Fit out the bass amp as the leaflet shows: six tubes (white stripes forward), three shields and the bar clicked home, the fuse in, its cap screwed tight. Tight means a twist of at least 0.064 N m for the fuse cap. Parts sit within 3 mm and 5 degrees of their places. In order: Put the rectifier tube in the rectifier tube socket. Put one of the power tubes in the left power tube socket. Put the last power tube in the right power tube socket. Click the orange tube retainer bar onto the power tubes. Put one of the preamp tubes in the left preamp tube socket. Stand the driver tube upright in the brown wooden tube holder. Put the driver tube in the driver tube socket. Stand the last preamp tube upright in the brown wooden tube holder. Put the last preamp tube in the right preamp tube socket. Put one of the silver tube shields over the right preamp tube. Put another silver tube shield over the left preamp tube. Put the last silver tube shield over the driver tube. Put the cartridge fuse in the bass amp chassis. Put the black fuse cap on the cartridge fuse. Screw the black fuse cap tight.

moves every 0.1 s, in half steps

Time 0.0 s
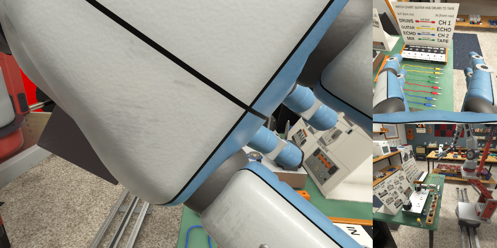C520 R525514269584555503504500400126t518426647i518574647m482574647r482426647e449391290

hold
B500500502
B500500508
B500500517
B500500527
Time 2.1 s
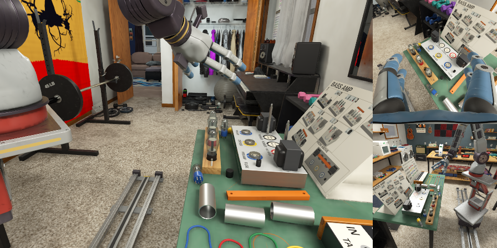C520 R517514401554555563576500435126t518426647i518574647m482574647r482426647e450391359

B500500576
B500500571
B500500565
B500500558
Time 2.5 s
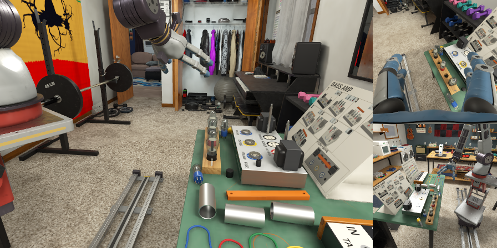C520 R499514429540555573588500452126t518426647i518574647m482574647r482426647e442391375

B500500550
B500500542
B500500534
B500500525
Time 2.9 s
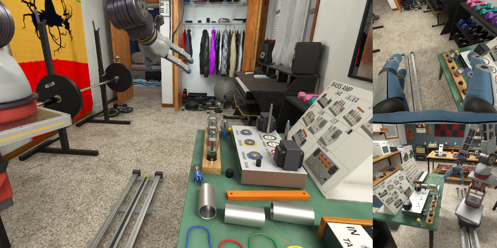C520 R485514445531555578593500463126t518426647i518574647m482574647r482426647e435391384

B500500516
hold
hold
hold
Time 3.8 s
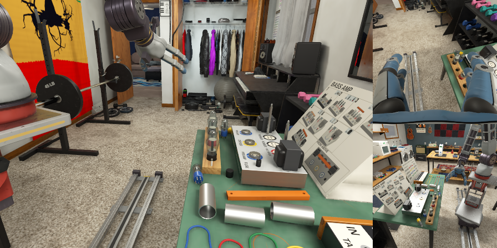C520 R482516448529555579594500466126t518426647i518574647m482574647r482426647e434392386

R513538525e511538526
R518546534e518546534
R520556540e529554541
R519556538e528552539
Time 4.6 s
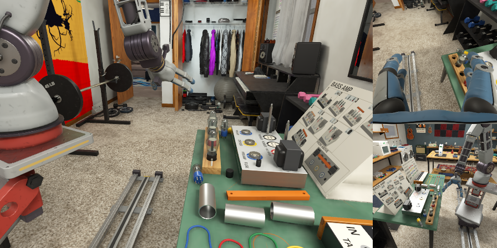C520 R488536461529555579594500466126t518426647i518574647m482574647r482426647e442411399

R512546523e512546523
R512546521e512546521
R511544520e511544520
R510542518e508542518
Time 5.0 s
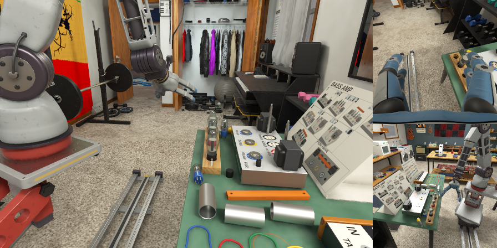C520 R491545465529555579594500466126t518426647i518574647m482574647r482426647e444420403

R510542518e508542518
R508544518e508544518
R508544516e508544516
R507542514e505542515
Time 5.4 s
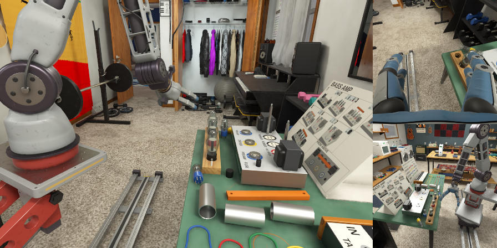C520 R492554469529555579594500466126t518426647i518574647m482574647r482426647e446429407

R506534513e497538510
R503522508e491526503
hold
hold
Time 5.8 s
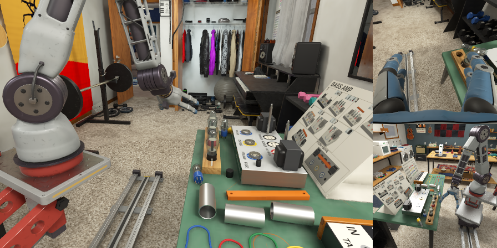C520 R493557470529555579594500466126t518426647i518574647m482574647r482426647e445434408

hold
hold
hold
R502502499
R508502493497494497500t500504500i500496500m500496500r500504500
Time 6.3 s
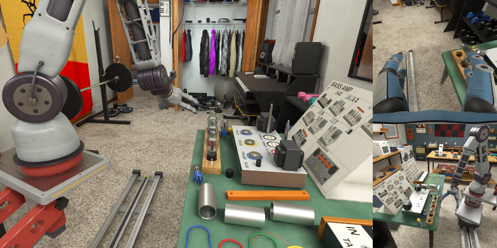C520 R493557470528555579594500466126t518426647i518574647m482574647r482427647e445434408

R517502488492486494500t500507500i500493500m500493500r500507500
R526500483487476492500t500510500i500491500m500491500r500509500
R533500480484472491500t500510500i500490500m500490500r500510500
R537498479483470489500t500508500i500490500m500490500r500510500
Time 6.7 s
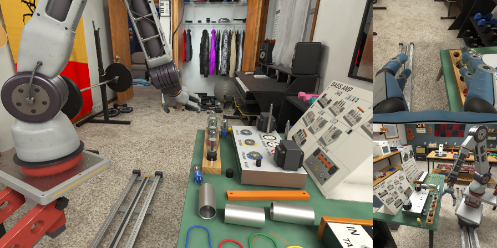C520 R498557466519561577598492482106t518439647i518561647m482561647r482439647e447434405

R535496479481468488500t500506500i500489500m500490500r500511500
R536496481481466488500t500505500i500489500m500489500r500511500
R534496482481468488500t500506500i500489500m500489500r500511500
R532496483482468489500t500507500i500489500m500489500r500511500
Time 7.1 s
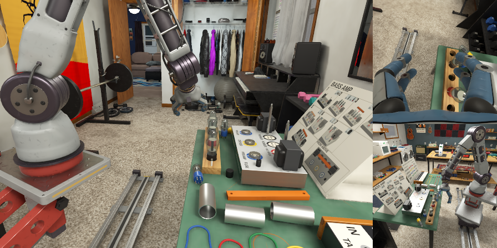C520 R505557462508569572598482507085t518446647i518548647m482548647r482452647e449435403

R528496484482468489500t500508500i500489500m500489500r500511500
R530498483481468488500t500508500i500489500m500489500r500511500
R528496484481468488500t500508500i500489500m500489500r500511500
R528496484481468488500t500508500i500494500m500490500r500506500
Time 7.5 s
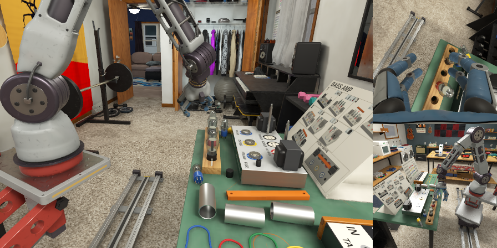C520 R511556458499578563592477531062t518457647i518535647m482535647r482465647e451436403

R527496486482468489500t500508500i500495500m500495500r500505500
R527498486482468489500t500509500i500496500m500496500r500504500
R525498485481468488500t500505500
R525498485481468488500t500505500
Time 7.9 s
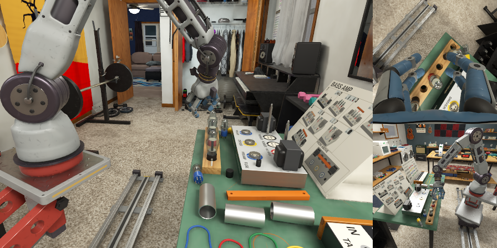C520 R516556455493586551580475554049t518466647i518531647m482530647r482469647e454438404

R521498487481466488500t500503499i500496499m500497499r500504499
R521500488481466488500t500507499i500490498m500491498r500510498
R519498487481468488500t500502500i500500499m500501500r500500499
R519498487482468489500i500503500m500503500r500497500
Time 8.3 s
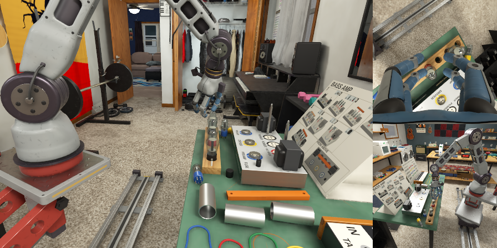C520 R520556452490592537563477574039t518471647i518526646m482527646r482474646e455439406

R520498489482468489500i500505501r500495501
R520500489481468488500m500502500
R515500488481468488500
R515502488481468488500
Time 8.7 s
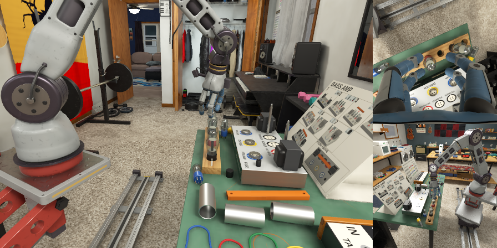C520 R523556449491597523543483589044t518470647i518530647m482530646r482470647e456440409

R515502488481468488500
R515500488481468488500
R513500489482468489500
R512502492482468489500
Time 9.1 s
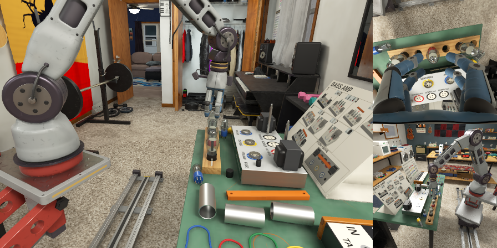C520 R526556447496600508521493598044t518470647i518530647m482530646r482470647e457441411

R511504490483472489500
R506512494489480491500
R503520497492488496500
R502518499
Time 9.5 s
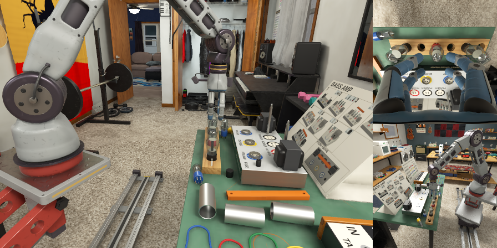C520 R528559445500600500508500600044t518470647i518530647m482530646r482470647e457441414

hold
hold
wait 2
R492508509501504497500
R488518515501506497500
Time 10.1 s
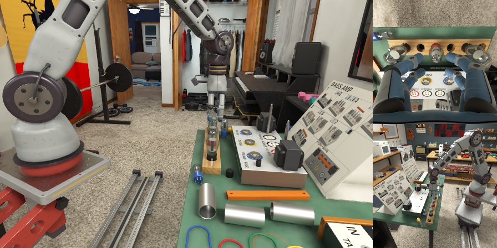C520 R527560446501600501509499600044t518470647i518530647m482530646r482470647e457442414

R487532513
R496540506
R499544503
R500544500
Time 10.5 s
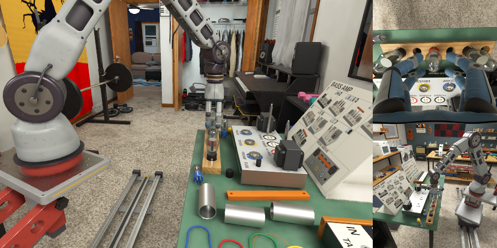C520 R526568448501600501510499599044t518470647i518530647m482530646r482470647e460444416

R499540498
R499532498
R500518500
hold
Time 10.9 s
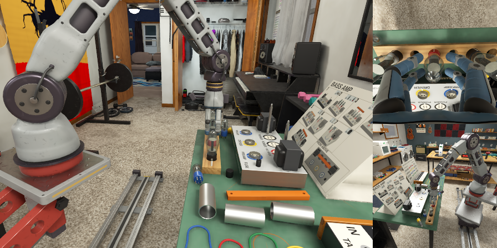C520 R526574447501600501510499599044t518470647i518530647m482530646r482470647e463446418

hold
Rt500502500i500498500m500499500r500502500
Rt500505500i500495500m500495500r500505500
Rt500505500i500495500r500505500
Rt500505500i500495500m500496500r500505500
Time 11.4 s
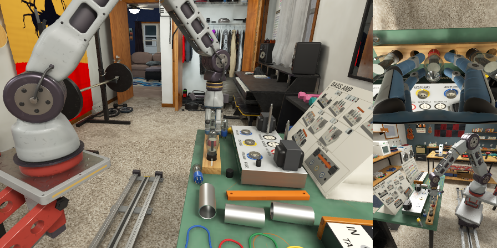C520 R526574447501600501510499599036t518474647i518526647m482526646r482474647e463446418

Rt500505500i500495500m500496500r500505500
Rt500505500i500495500m500496500r500505500
Rt500505500i500495500m500496500r500505500
Rt500505500i500495500m500496500r500499500
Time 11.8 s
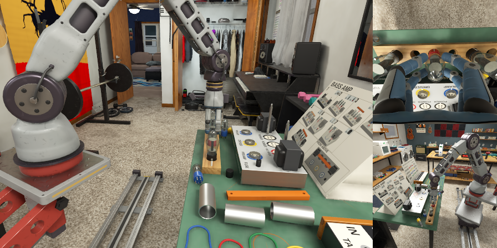C520 R526573447501600501510499599025t518480647i518521647m482523646r482478647e463446418

Rt500501500i500498500m500499500r500502500
Rt500507497i500490496m500490497r500512496
Rt500512495i500483493m500483494r500520493
Rt500512495i500483493m500483494
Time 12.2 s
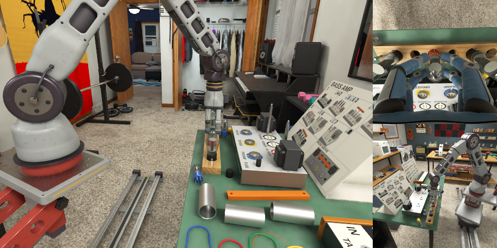C520 R526574447501600501510499599021t519482646i518519646m482520646r482480646e463446418

R500498500i500483494
R500484500t500511496m500484494
R500468500i500483493m500483493r500518493
R500462500t500512496i500482493
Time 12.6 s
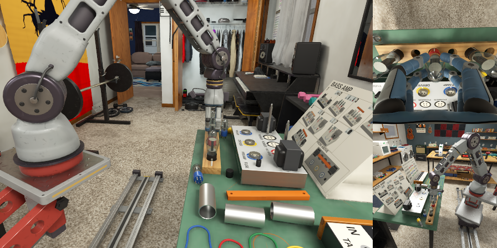C520 R526570447501600501510499599019t519483646i518518646m482520646r482481646e461445417

R500468500m500482493r500519492
R500480500t499513494i500480491m500480492r500522491
Rt499515494i500477490m500478491r500524490
hold
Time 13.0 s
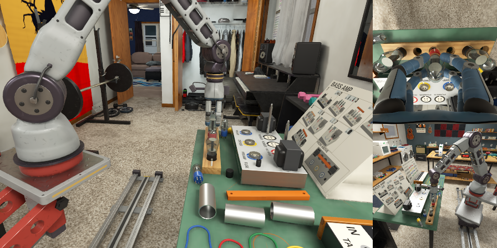C520 R526566447501600501510499599018t519483646i518518646m482519646r482482646e459443416

R500500500r500523490
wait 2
R517490488
R537478472501502497500
R559466456502502495500
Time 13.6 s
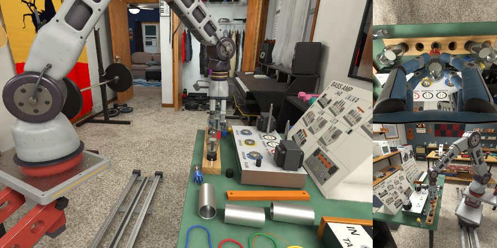C520 R531563444502600501511499599018t519483646i518518646m482519646r482482646e460443415

R574458449502500495500
R584454444502500495500
R586454443
R586456443
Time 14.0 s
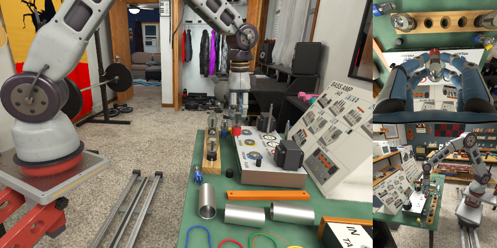C520 R547554433505600503511497599018t519483646i518518646m482519646r482482646e464445409

R591458443499500498500
R592462441
R592468441500502500500
R590474442499502504500
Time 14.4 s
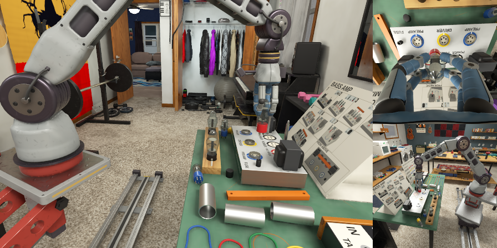C520 R566547421504600503512497599018t519483646i518518646m482519646r482482646e474452404

R585482445499500504500
R562494460499500503500
R536506477501500502500
R516508490
